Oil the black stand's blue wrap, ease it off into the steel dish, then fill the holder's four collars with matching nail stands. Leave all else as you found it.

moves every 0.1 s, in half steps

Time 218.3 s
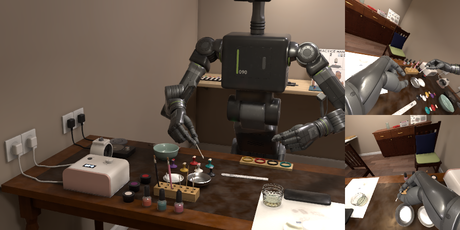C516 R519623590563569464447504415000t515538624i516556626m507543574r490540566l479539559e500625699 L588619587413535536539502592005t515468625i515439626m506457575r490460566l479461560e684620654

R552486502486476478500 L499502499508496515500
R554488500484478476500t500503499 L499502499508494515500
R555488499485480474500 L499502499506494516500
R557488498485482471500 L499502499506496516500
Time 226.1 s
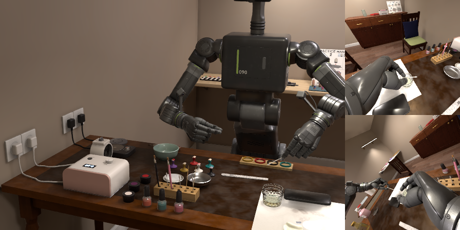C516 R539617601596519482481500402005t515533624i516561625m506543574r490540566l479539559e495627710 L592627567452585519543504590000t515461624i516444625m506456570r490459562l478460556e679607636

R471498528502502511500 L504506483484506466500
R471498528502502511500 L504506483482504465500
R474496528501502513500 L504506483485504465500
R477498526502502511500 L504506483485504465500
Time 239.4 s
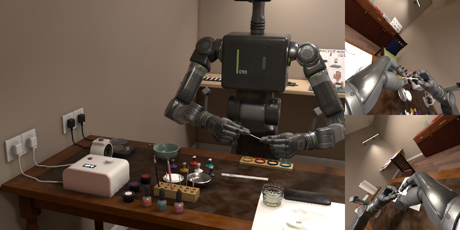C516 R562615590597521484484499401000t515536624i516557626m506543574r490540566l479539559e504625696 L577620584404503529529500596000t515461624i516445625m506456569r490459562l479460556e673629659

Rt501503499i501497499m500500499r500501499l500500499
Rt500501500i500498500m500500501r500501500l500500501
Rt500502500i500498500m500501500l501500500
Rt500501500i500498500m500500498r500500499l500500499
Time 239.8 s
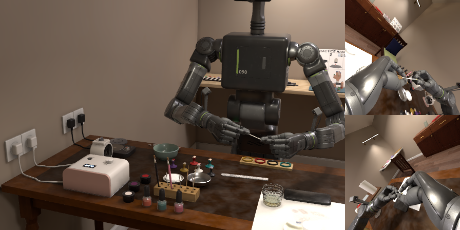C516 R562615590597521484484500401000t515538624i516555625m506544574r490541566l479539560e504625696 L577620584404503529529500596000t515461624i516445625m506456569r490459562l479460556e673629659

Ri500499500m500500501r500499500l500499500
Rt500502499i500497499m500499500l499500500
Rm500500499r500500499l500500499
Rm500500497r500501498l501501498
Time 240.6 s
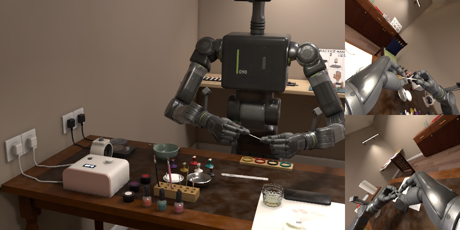C516 R562615590597521484484500401000t515539624i516554625m506544570r490541562l478540556e504625696 L577620584404503529529500596000t515461624i516445625m506456569r490459562l479460556e673629659

hold
hold
Lt500499500i500502500
Lt499500500i500501500
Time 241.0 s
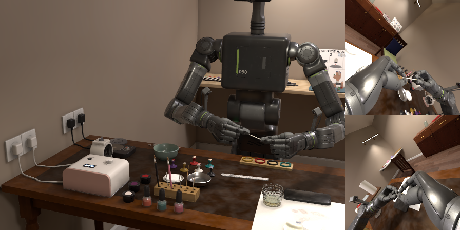C516 R562615590597521484484499401000t515539624i516554625m506544570r490541562l478540556e504625696 L577620584404503529529500596000t515461624i516444625m506456569r490459562l479460556e673629659

Lt500501500i500499500
Lt500502500i500498500
Lt501502500i500497500
Lt500503500i499497500
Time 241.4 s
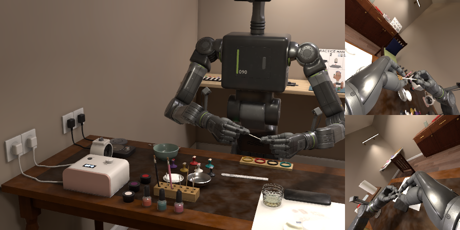C516 R562615590597521484484500401000t515539624i516554625m506544570r490541562l478540556e504625696 L577620584404503529529500596000t515463624i516442625m506456569r490459562l479460556e673629659

Lt500504500i499497500m500500502r500500502l500500501
Li499497500l500500502
Lm500500502r500500502
Lm500500502r500500502l500500502
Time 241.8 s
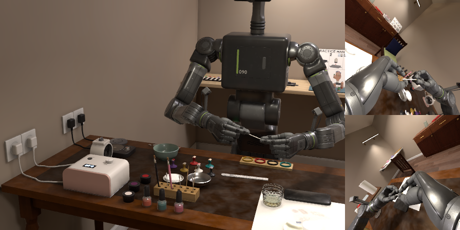C516 R562615590597521484484500401000t515539624i516554625m506544570r490541562l478540556e504625696 L577620584404503529529500596004t514467624i516440625m507456571r490459564l478460558e673629659

Li500499500m500500502r500500502
Lm500500502
Lm500500502l500501501
hold
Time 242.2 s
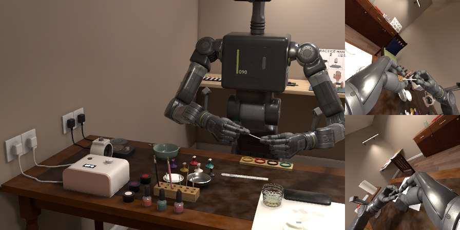C516 R562615590597521484484500401000t515539624i516554625m506544570r490541562l478540556e504625696 L577620584404503529529500596004t515467624i516439625m507456574r490459566l478461559e673629659

Ll501501501
R484496506501500501500 L510496499
R457492509501502504500t501502499 L529496493
R431494510502506511500 L536498492496504496500
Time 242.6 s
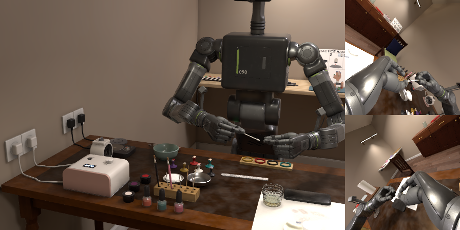C516 R556614591596524483483500401000t515539624i516554625m506544570r490541562l478540556e501625697 L581620583404503529529500596004t515467624i516439625m507456574r490459566l479461560e674629659

R417502512506510522500 L526500496492508491500
R413508510508514527500 L508502501488512487500
R414512509509516532500 L493506507485516484500
R422512508511516530500 L482506510486516481500
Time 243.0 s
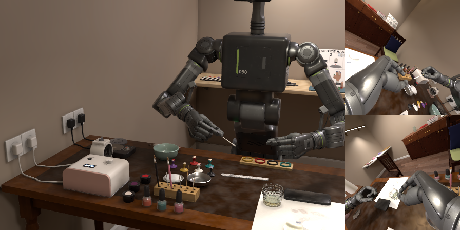C516 R538618592586544476472501404000t516540623i516554625m506544570r490541562l478540556e490619701 L582622584409516538539505592004t515467624i516439625m507456574r490459566l479461560e676626655

R430512506514518528500t500501500 L477506513486516481500
R439512503515520526500 L474506513484516482500
R449512503517522525500 L474506513484516482500
R454512503516522524500 L474506513484516482500
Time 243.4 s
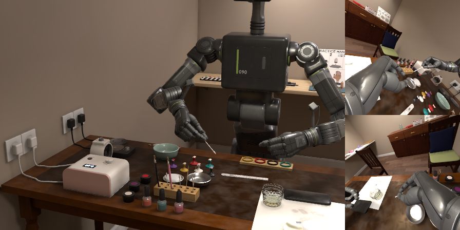C516 R525621592572562470458505410000t516539624i516554625m506544570r490541562l478540556e485615703 L577624586417533545550508586004t515467624i516439625m507456574r490459566l479461560e674623649

R457510500517524522500 L475506514484516482500
R460510498519524521500 L474506515484516482500
R465508499519524521500 L474506513484516482500
R467510499517524519500i500499500 L474506513486516481500
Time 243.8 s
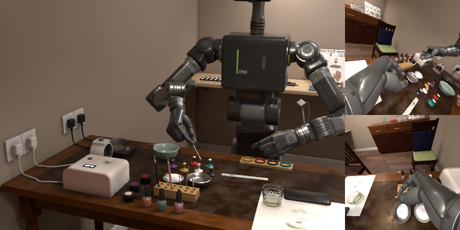C516 R515625591555577468441509420000t516539624i516554625m506544569r490541562l478540556e483612700 L572627589429549550562510578004t515467624i516439625m507456574r490459566l479461560e671620644

R469510498519526518500 L472506514486516481500
R470512497519526518500 L474506515484516482500
R470510497519526518500i501498499 L474506515484516482500
R470510497520526520500 L472506514484516482500
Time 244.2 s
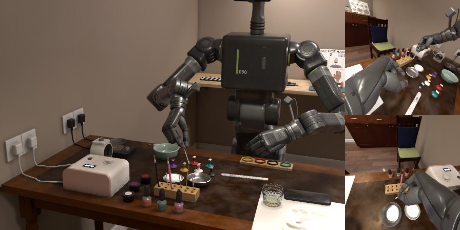C516 R508628590538587470425510434000t516540624i517553625m506544569r490541562l478540556e485609694 L566629592443564552572509569004t515467624i516439625m507456574r490459566l479461560e667616638

R469510495520524520500 L472508514484516482500
R471512494519524518500t499499501i499503501m500501503r500500502l500500502 L474508515484516482500
R472512495519526518500m500500505 L474506515485516484500
R483506499m500499504 L482502510491510490500
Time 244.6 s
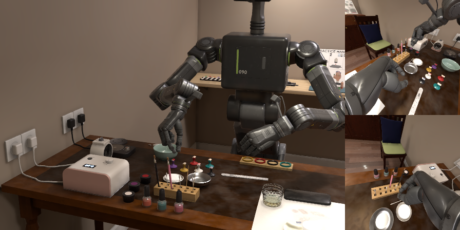C516 R501631589522595477414507450000t515539625i516555625m506544573r490541564l478540558e489606687 L561632595457575550581506559004t515467624i516439625m507456574r490459566l479461560e661613633

R496500501504506504500m500500502r500500502l500500501
R500498503
L503498503500500500500
Rr500499501l501499501 L501498501
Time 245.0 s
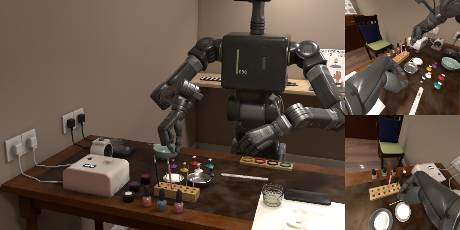C516 R501631589520595477413507451000t515539625i516556626m506544574r490541565l478540559e489606685 L561632595458576550581506559004t515467624i516439625m507456574r490459566l479461560e660613633

hold
hold
L501498501 B500494500
B500481500
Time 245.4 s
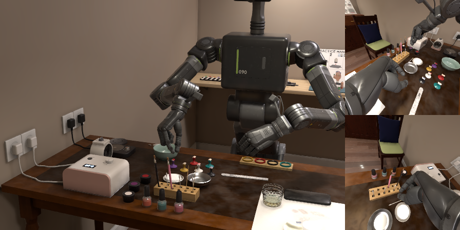C516 R500631589520595477413507451000t515539625i516556626m506544574r490540566l479539559e488606686 L560632595458576550581506559004t515467624i516439625m507456574r490459566l479461560e659612633

B500466500
B500457500
B500456500
B500465500
